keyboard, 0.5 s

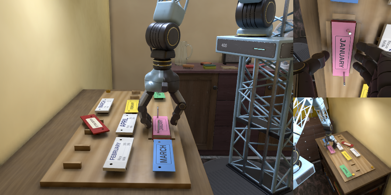R 49 313 794, -1 100 1, -100 -1 2, 63, tips 0 -44 176, 30 42 178, 0 42 178, -30 42 178. Base. Camera 367, 0 28 96, 100 0 0

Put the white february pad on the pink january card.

> a28 r51 s48 e1 z3
